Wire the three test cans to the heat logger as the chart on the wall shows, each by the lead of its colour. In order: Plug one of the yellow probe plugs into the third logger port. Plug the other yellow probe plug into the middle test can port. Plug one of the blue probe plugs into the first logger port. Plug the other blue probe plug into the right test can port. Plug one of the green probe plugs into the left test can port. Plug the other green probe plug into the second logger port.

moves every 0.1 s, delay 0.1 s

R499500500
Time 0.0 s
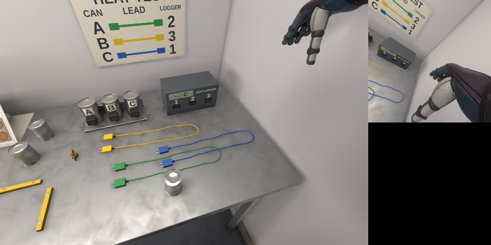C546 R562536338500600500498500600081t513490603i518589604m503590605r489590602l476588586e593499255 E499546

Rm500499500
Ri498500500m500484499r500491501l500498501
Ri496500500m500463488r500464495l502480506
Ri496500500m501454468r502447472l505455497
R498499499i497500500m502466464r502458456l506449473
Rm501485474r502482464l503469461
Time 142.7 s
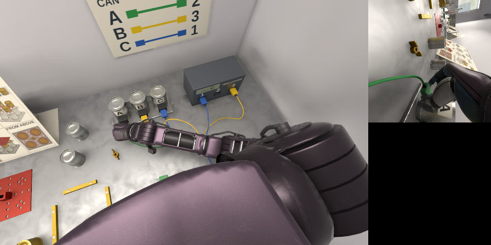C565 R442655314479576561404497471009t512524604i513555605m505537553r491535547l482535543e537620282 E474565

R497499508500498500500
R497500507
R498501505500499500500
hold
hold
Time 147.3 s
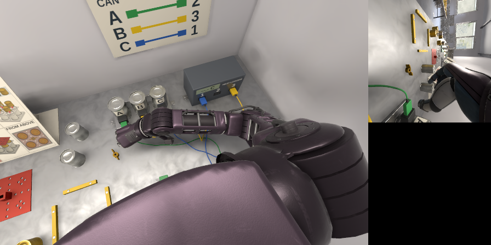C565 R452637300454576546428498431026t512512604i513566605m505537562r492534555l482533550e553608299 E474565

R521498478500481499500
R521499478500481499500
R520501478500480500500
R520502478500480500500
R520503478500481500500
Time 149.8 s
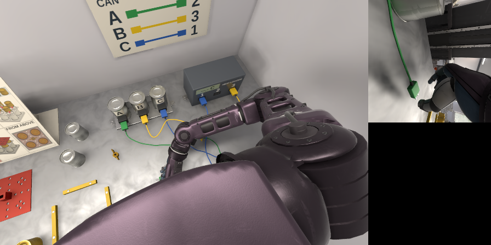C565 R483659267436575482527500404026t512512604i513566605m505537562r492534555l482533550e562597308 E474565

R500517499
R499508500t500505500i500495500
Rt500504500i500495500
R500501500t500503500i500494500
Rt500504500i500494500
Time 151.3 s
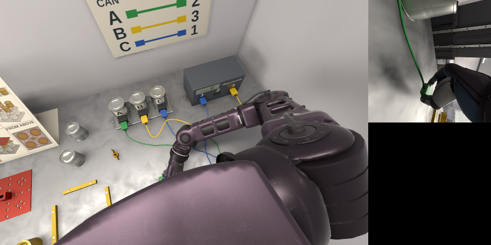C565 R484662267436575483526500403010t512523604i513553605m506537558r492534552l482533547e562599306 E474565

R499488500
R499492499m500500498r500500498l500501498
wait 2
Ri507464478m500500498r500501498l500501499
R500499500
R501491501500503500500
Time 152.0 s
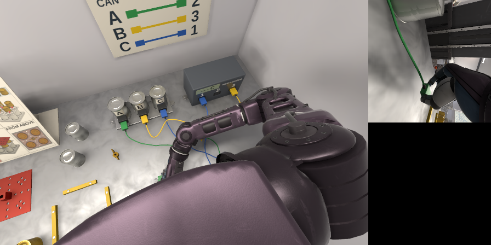C565 R484657267436575483526500403010t512522604i513553605m506537554r492534549l482534544e563597307 E474565

R504482503500507500500
R512476511500512500500
R519474519500516500500
R526477526500518500500t508538480m500501500r500501499l500500499
R530482530499518500500
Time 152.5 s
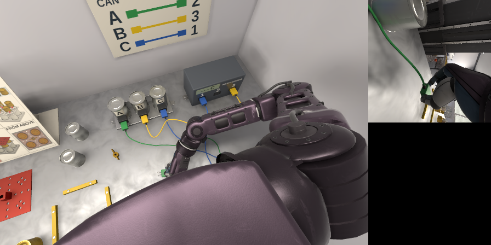C565 R489648272434575494510500400010t512522604i513553605m506537553r492535547l482535543e574590307 E474565

R532487533499518500500
R532491533500519500500
R532494533500519500500
R533496533500519500500
R533497534500518500500t502538480
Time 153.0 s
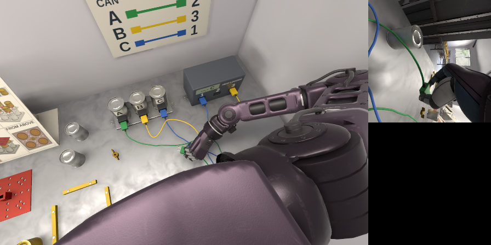C565 R506641290436575515476499403010t516522604i513553605m506538553r492536547l481535542e592572300 E474565

R534498534500518500500
R533499533500518500500
R531500532500518500500
R523500524500514500500t501537481
R513500515500509500500
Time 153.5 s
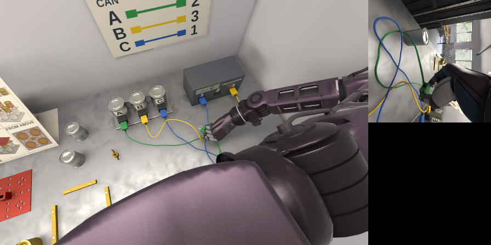C565 R524640308444575535446499416010t516523604i513553605m506538553r492536547l481535542e601559294 E474565

R508501510500506500500e503499495
R507501510500505500500e504503492
R509501509500506500500e504504491
R509501510500506500500e504502492
R510502513500507500500e503503493
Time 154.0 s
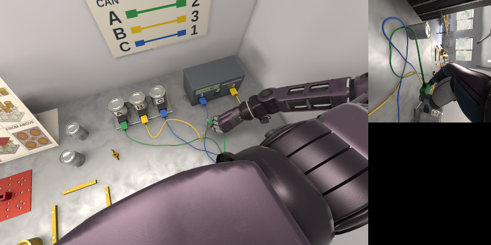C565 R530641315449575542435498424010t516523604i513553605m506538553r492536547l481535542e603558291 E474565

R516505523500511500500t501537481e504508489
R521508533500516500500e504517484
R521512538500518500500e502528481
R517516540500519500500e497537482
R510520541500519500500e491543486
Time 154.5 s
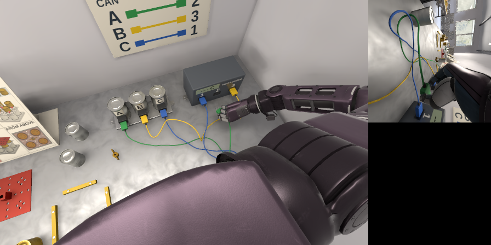C565 R540644328459575551420498440010t514523604i513553605m506538553r492536547l481535542e604565284 E474565

R502520538500517500500e486542491
R496518530501514500500e485535497
R493513521501510500500e487523501
R494506511e493511502
R497502503
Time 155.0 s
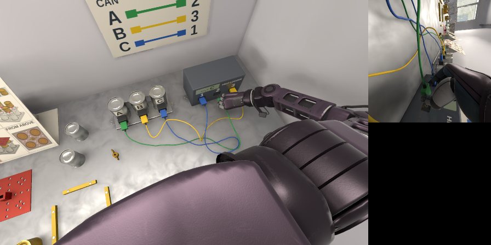C565 R542654346474575561407497464010t512523604i513554605m506538553r492536547l481535542e598583280 E474565

R499500499500501500500
R499499499
hold
hold
R498500501
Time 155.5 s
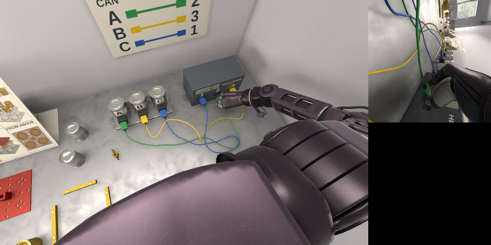C565 R542654347475575561406497465010t511523604i513554605m506538553r492536547l481535542e598584281 E474565

R498500503500499499500
R497500505500498499500
R496499507501498499500
R496500508500498500500
R496500508500498500500
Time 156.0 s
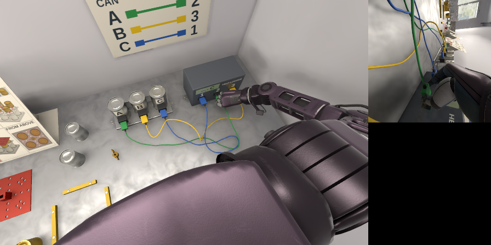C565 R541654349474575561407498463010t511523604i513554605m506538553r492536547l481535542e596585282 E474565

R495499509500497500500
hold
hold
hold
hold
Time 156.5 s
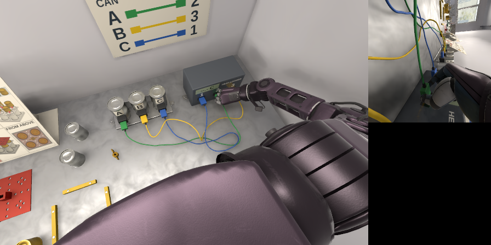C565 R540654351472575560408498460010t513523604i513553605m506538553r492536547l481535542e594586285 E474565

R497500506500499500500
R496500508500498500500
R495500509501498500500
R495500509501498500500
R495500510501498500500
R495500510500497500500
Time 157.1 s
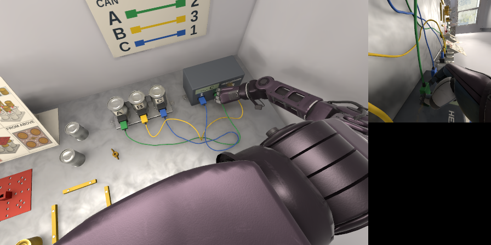C565 R540654353471575559409498458010t515523604i513554605m506538553r492536547l481535542e593587287 E474565

R496500510500497501500t503537481
R496501507500497501500
R496500506501498500500
hold
hold
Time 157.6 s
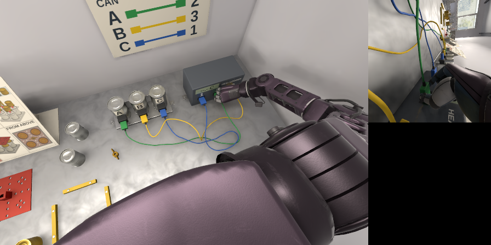C565 R539654354468575557412498453010t516524604i513554605m506538553r492536547l481535542e591588288 E474565

R497501503500502501500
R498501499500505501500t501536482i508462477
R498501497500507501500
R499500496500507501500
R499500497500504500500
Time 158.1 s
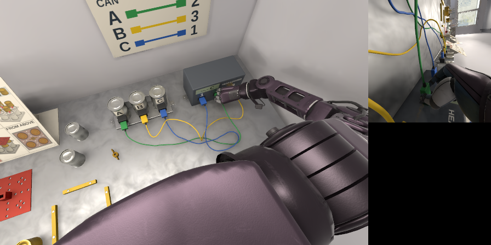C565 R540654352471575559409498458010t514523604i513554605m506538553r492536547l481535542e593587285 E474565

hold
hold
R498500499t504529488i506470485
R498500501t501510497i502489497
Rt500499500i500501500
Rt500497500i500503500
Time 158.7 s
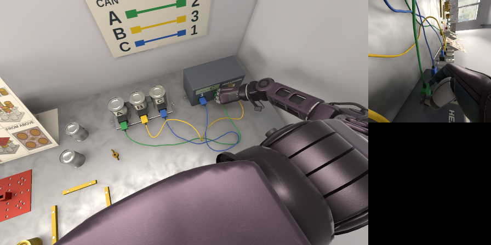C565 R540654352473575560408498462011t513522604i513554605m506538553r492536547l481535542e594587284 E474565

Rt500496500i500505500
R499498500t500490500i500512500m500499504r500500503l501498502
R499495499t500492500i500509500m500500505r500499503l501499504
R500491497m500500505r500498506l500499503
R501485494t500499501m500500505r500499504l500500505e510484499
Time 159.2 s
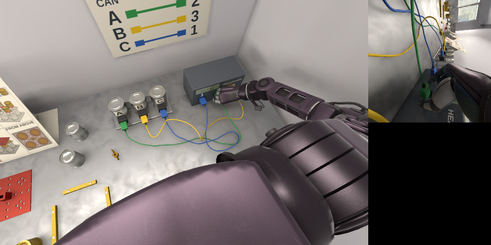C565 R540654352473575560408498462025t513513604i513565606m506537556r492535549l482533544e595586284 E474565

R503478491t500495501i500505500r500500503e514476498
R505470485t500490500i500510500m499499503r500500502
R506463480e521463488
R504457485r500500502l500500501
R500453494t500498500e513468492
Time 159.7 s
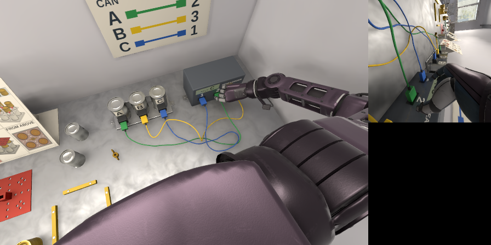C565 R542641346474575560408498462039t512504605i513575606m505537562r492534554l482533549e603572282 E474565

R497451500r500500501e509483487
R498452501e507497481
R501453498e505507478
R502457495e503512479
R502465496e500514485
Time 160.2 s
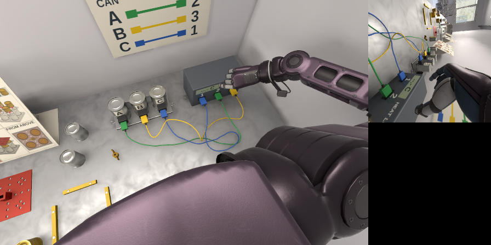C565 R542616344473575560408498461042t512502604i513576605m505536562r492534555l482533550e608564275 E474565

R501475497e499511490
R500487499e499507495
hold
hold
hold
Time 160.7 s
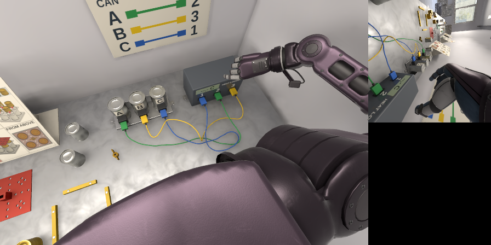C565 R543605343473575560408498462042t512502604i513576605m505536562r492534555l482533550e607568270 E474565

hold
hold
R498500500
hold
hold
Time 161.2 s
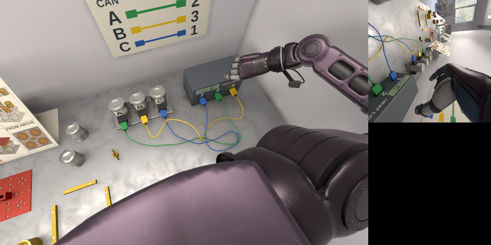C565 R543605343473575560408498462042t512502604i513576605m505536562r492534555l482533550e607568270 E474565

hold
hold
hold
hold
hold
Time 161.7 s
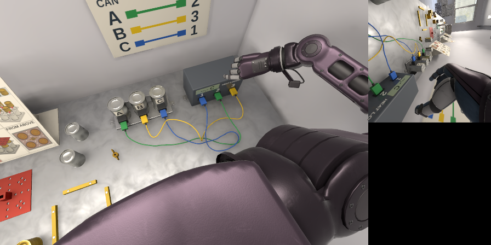C565 R543605343473575560408498462042t512502604i513576605m505536562r492534555l482533550e607568270 E474565

done
